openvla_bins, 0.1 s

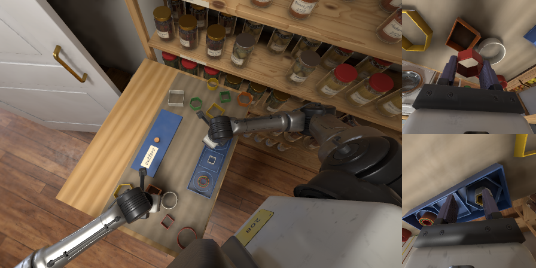R 49 24 740, -10 23 97, 65 -72 24, 51. L -188 254 648, 0 32 95, 100 6 -2, 47. Base. Camera 795, 0 -32 -95

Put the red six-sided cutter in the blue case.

128 114 133 133 128 141 195 141 117 132 128 129 132 92 128 128 128
